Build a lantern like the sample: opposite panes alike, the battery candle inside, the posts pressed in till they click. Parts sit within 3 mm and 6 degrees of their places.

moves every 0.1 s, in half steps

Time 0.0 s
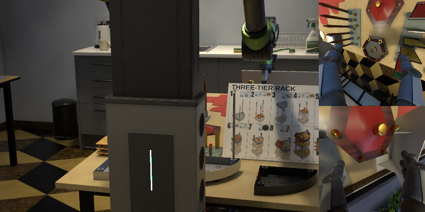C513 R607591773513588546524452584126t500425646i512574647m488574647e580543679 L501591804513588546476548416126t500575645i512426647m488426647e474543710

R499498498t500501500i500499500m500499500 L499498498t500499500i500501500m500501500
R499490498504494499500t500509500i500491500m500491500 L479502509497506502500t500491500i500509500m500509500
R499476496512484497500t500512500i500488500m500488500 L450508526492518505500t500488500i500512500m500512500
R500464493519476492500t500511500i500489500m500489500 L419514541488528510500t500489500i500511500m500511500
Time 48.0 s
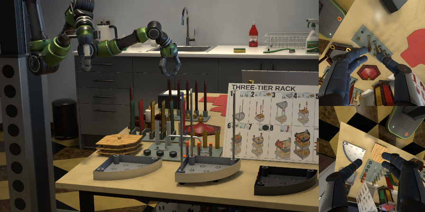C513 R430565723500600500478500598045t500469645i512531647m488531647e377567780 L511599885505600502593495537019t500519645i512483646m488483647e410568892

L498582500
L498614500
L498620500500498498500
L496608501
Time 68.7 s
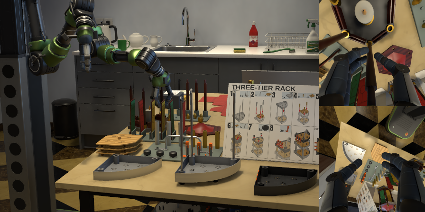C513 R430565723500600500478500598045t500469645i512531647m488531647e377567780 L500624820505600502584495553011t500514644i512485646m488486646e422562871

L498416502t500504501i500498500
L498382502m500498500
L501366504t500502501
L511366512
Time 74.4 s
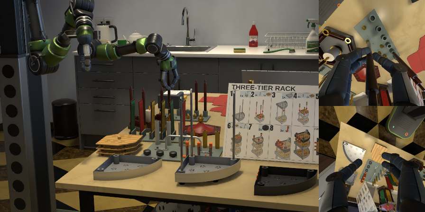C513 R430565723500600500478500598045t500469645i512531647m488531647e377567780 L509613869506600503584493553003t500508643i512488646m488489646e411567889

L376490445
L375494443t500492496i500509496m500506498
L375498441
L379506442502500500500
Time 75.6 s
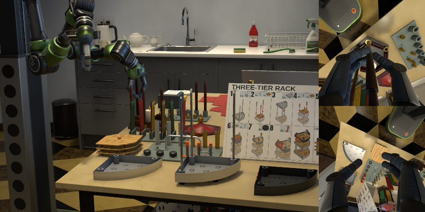C513 R430565723500600500478500598045t500469645i512531647m488531647e377567780 L471619851506600505584492553003t500508644i512488646m488489646e392568901

Li500508497
hold
L498502502
hold
L498500502
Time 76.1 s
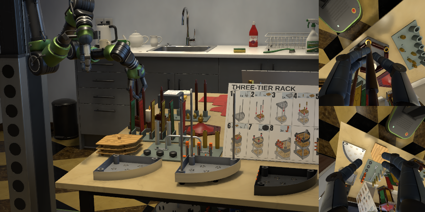C513 R430565723500600500478500598045t500469645i512531647m488531647e377567780 L471620851506600505584492553002t500508644i512488646m488489646e392568901

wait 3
L498500500
L498504500500498500500
L498508502
L498510502
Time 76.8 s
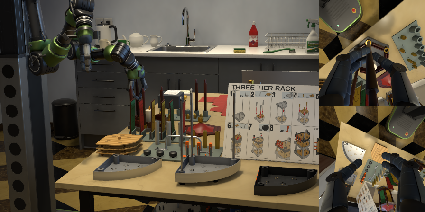C513 R430565723500600500478500598045t500469645i512531647m488531647e377567780 L471620851506600505584492554002t500508644i512488646m488489646e392568900

L498512502
L498514502
L498514500
L498514500
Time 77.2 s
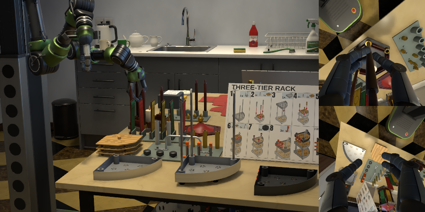C513 R430565723500600500478500598045t500469645i512531647m488531647e377567780 L471623851506600505584492554002t500508644i512488646m488489646e392568900

L498512500
L498512502
L498512502
L498514502
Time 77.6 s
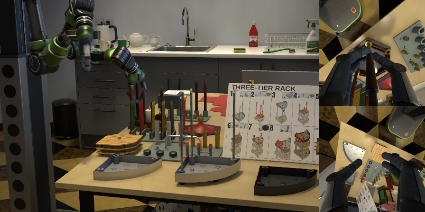C513 R430565723500600500478500598045t500469645i512531647m488531647e377567780 L471625851506600505584492554002t500508644i512488646m488489646e392568900

L498514502
L498516500t500493497m500505498
L498520502t500491496i500509497m500506498
L498524502t500490495m500507498
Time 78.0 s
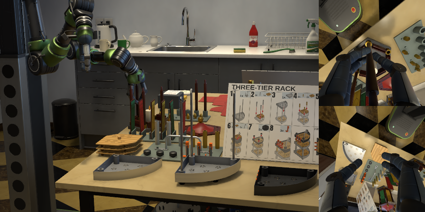C513 R430565723500600500478500598045t500469645i512531647m488531647e377567780 L471626851506600505584492554002t500508644i512489646m488489646e392568900

L500500502i500510497m500508497
Lt500491496
hold
hold
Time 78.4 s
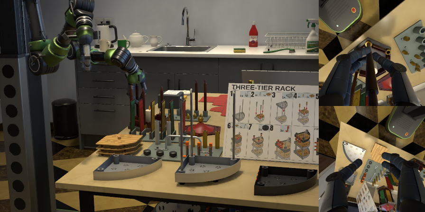C513 R430565723500600500478500598045t500469645i512531647m488531647e377567780 L471626851506600505584492554001t500508644i512489646m488490646e392568900

hold
hold
L498500502
L498498502
L498494502
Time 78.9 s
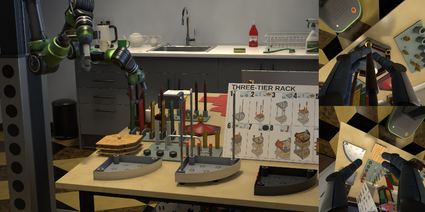C513 R430565723500600500478500598045t500469645i512531647m488531647e377567780 L471625851506600505584492554001t500508644i512489647m488490646e392568900

hold
hold
hold
L498494502t500492496i500508496m500507497
Lt500500499i500503498m500501499
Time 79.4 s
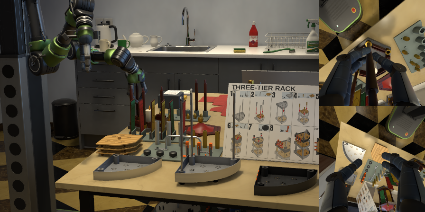C513 R430565723500600500478500598045t500469645i512531647m488531647e377567780 L471625851506600505584492554002t500508644i512489647m488490646e392568900

L498494502t500508501i500496499m500495500
Lt500510502i500494500m500493501
Lt500510502i500494500m500493501
L498492500t500505500
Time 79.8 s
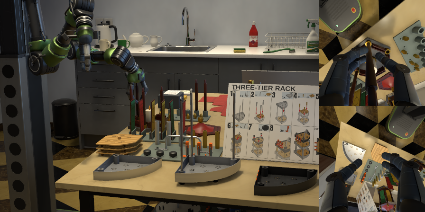C513 R430565723500600500478500598045t500469645i512531647m488531647e377567780 L471624851506600505584492554018t500518646i512483647m488483647e392568900

L498458500t500502500i500499500m500498500
L498418500m500500499
L500384502m500501500
L503368503
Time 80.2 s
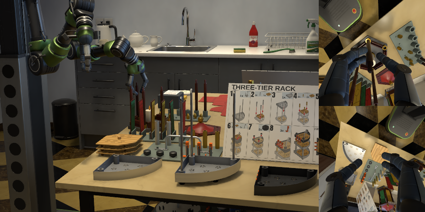C513 R430565723500600500478500598045t500469645i512531647m488531647e377567780 L471611851506600505584492554020t500519645i512482646m488482647e392568900

L512366510
L527378519498500502500
L560416532
L593458543
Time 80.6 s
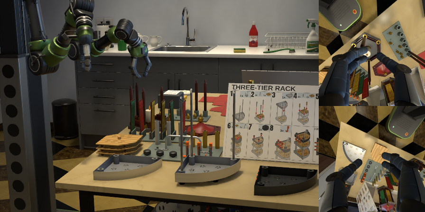C513 R430565723500600500478500598045t500469645i512531647m488531647e377567780 L477594854505600504584493554020t500519645i512482646m488483647e396568896

L617490548
L629502548500500500500
L633506545
L632506543
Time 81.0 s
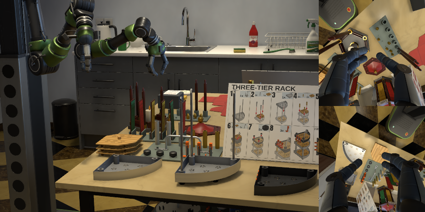C513 R430565723500600500478500598045t500469645i512531647m488531647e377567780 L498594861504600504584494554020t500519646i512482646m488483647e407568889

L632508543
L632508543500500498500
L632510543
L632512543
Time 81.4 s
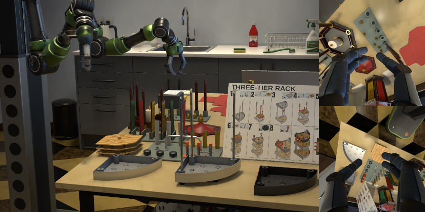C513 R430565723500600500478500598045t500469645i512531647m488531647e377567780 L520595868504600504584495554020t500519646i512482646m488483647e422565885

L628516544
L620520544
L602520537
L578516530
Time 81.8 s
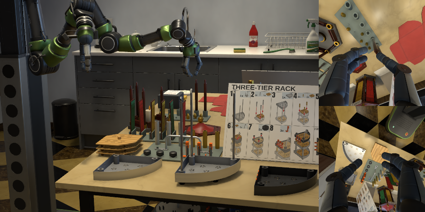C513 R430565723500600500478500598045t500469645i512531647m488531647e377567780 L539598875504600504584495554020t500519646i512482646m488483647e438559884

L549510520
hold
hold
hold
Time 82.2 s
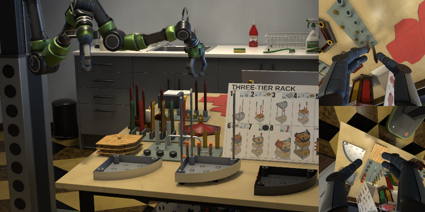C513 R430565723500600500478500598045t500469645i512531647m488531647e377567780 L544599877505600504584494554020t500519646i512482646m488483647e443556884

hold
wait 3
L498500498
hold
hold
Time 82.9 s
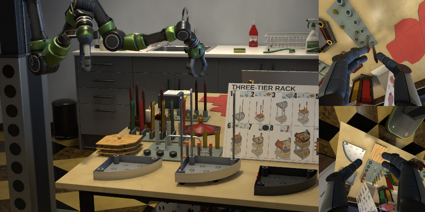C513 R430565723500600500478500598045t500469645i512531647m488531647e377567780 L544600877505600504584494554020t500519646i512482646m488483647e442556884

hold
L493508495498500500500
L488520492
L488552492
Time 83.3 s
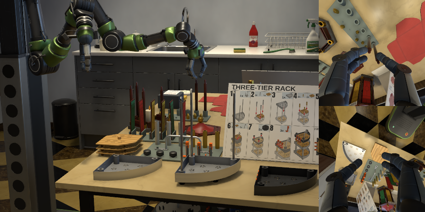C513 R430565723500600500478500598045t500469645i512531647m488531647e377567780 L543602876505600503584494554020t500519646i512482646m488483647e442557884

L493582495
L496602499
L496608501
L496598501
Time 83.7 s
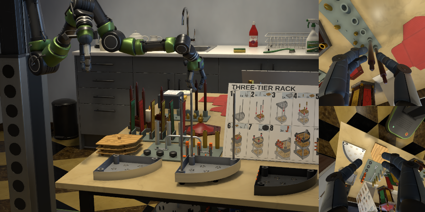C513 R430565723500600500478500598045t500469645i512531647m488531647e377567780 L543616875504600503584495554020t500519646i512482646m488483647e441557884

L496584501
L498558500
L498536500t500496500i500504500m500505500
L498518500t500495500i500505500m500506500
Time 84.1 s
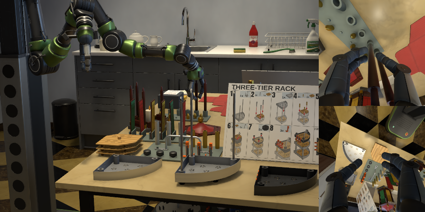C513 R430565723500600500478500598045t500469645i512531647m488531647e377567780 L542628875505600503584495554016t500517646i512484647m488485647e442557884

L498510502t500495500i500505500m500506500
Lt500495500i500505500m500505500
Lt500499500i500501500m500502500
Lt500495498i500504499m500505498
Lt500490495i500507497m500507496
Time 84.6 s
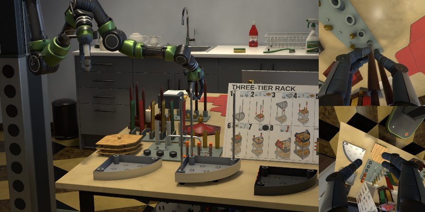C513 R430565723500600500478500598045t500469645i512531647m488531647e377567780 L543628875505600503584494554005t500512645i512489646m488491646e442556884

Lt500488494i500509496m500509496
L496498501
L496482501
L496460501m500505498
L498434500
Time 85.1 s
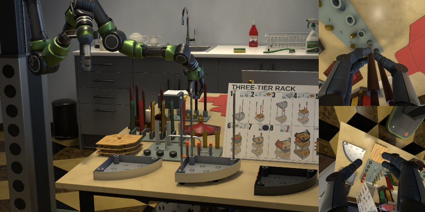C513 R430565723500600500478500598045t500469645i512531647m488531647e377567780 L543627875505600503584494554002t500511644i512490645m488493645e442557884

L496420501
L496436501
L496462501
hold
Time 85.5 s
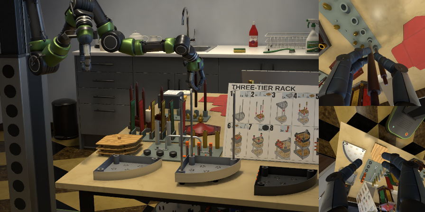C513 R430565723500600500478500598045t500469645i512531647m488531647e377567780 L542616875505600503584494554002t500511644i512490645m488493645e440557884

hold
hold
hold
L498498500
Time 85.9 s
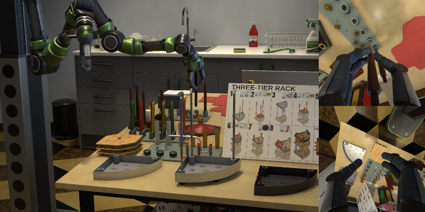C513 R430565723500600500478500598045t500469645i512531647m488531647e377567780 L542615875505600503584494554002t500511644i512490645m488493645e441557884

L493498495
L469500472
L441500445
L414502423
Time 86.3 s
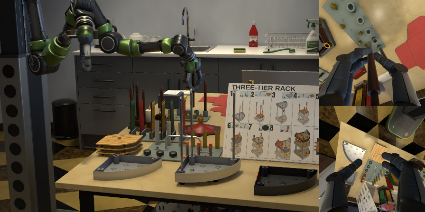C513 R430565723500600500478500598045t500469645i512531647m488531647e377567780 L537616870505600503584494554002t500511644i512490645m488493645e438559883

L401500411
L395502404502502498500
L395502404
L397502404
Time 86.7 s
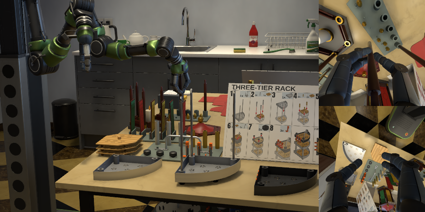C513 R430565723500600500478500598045t500469645i512531647m488531647e377567780 L523616856506600504584493553002t500511644i512490645m488493645e426563881

L400502409
L414504423
L432504441t500490496i500508496
L457508464
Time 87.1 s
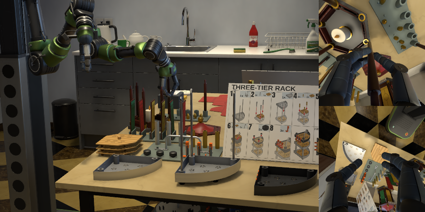C513 R430565723500600500478500598045t500469645i512531647m488531647e377567780 L507617842506600504584493553002t500510644i512490645m488493645e418565880

L478512482t500492497i500507497m500503499
L490514494t500494498i500505498m500502500
L496512499
L498508502i500506498m500503499
